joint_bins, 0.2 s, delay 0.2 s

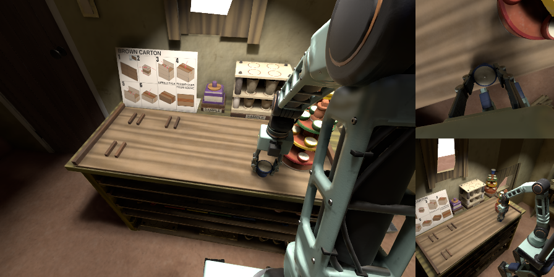R joints -13 17 -15 123 6 41 0, 419 -5 55, 0 0 -100, -11 -99 0, 52. Torso joints 267. Base. Head 8 45. Camera 1 146 606, 70 10 -71, 14 -99 0

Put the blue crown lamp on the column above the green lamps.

126 113 126 116 122 154 136 79 128 128 128 128 128 128
